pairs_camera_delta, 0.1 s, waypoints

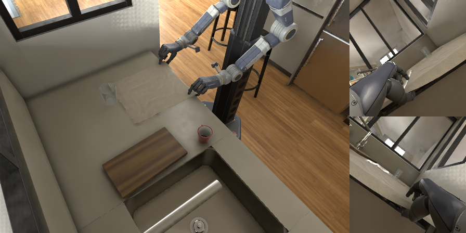R -67 -294 1281, -56 80 22, -48 -9 -87, 19, tips 15 23 124, 15 70 125, 6 43 74, -10 40 65, -22 39 59. L 89 -112 1146, -67 69 29, 57 21 80, 22, tips 15 -21 124, 15 -72 125, 6 -44 74, -10 -40 66, -22 -39 60. Camera 1795, 2 -61 -79

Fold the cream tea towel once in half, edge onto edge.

R: position x=+6 y=-6 z=-1 rotation rx=+0.4 ry=+0.3 rz=-0.2 grip=-4 thumb thumb_x=-1 thumb_y=+2 thumb_z=+0 index index_x=-1 index_y=-4 index_z=+0 middle middle_x=+0 middle_y=+0 middle_z=+1 ring ring_x=+0 ring_y=+0 ring_z=+0 little little_x=+1 little_y=+0 little_z=+0 | L: position x=+6 y=-6 z=-1 grip=-8 thumb thumb_x=+0 thumb_y=-6 thumb_z=+0 index index_x=+0 index_y=+6 index_z=+0 middle middle_x=+0 middle_y=+0 middle_z=+0 ring ring_x=+0 ring_y=+0 ring_z=-1 little little_x=+0 little_y=+1 little_z=+0
